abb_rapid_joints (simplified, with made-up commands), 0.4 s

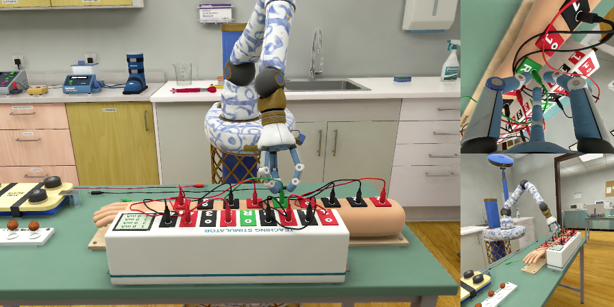R joints -34 36 -31 113 -111 -18 120, 590 86 934, 44 8 -90, 88 14 45, 25, tips 0 -20 147, 18 10 147, -18 10 147. Torso joints 581. Base. Camera 1356 -24 1297, -94 -1 -34, -1 100 -2
MoveAbsJ [-33.6,36.4,-30.8,113.0,-111.5,-18.3,119.5], v10, fine, tool0;
g_MoveTo 24.9;
Set_thumb [0.0,-20.2,146.6];
Set_index [17.9,10.2,146.7];
Set_middle [-18.0,10.1,147.0];
Set_torso [580.9];
Set_base [0.0,0.0,0.0];

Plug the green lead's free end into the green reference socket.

MoveAbsJ [-40.2,33.5,-39.3,112.4,-119.7,-23.6,128.5], v100, fine, tool0;
g_MoveTo 24.4;
Set_index [17.5,10.2,147.2];
Set_middle [-18.1,10.2,147.2];
Set_base [0.0,-0.1,0.0];
